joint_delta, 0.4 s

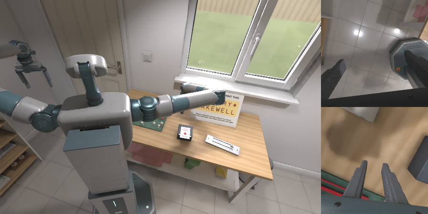R joints 90 84 -115 104 -97 66 -61, 442 -582 117, 0 0 -100, -99 14 0, 32. L joints -18 123 24 112 120 -81 32, 475 439 456, 0 0 -100, 0 -100 0, 128. Torso joints 795. Base. Camera -543 -174 1112, 72 -16 -67, -18 -98 4

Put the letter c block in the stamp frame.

R519356480460523490522500 L502500500500501499500500 T499 B500500500
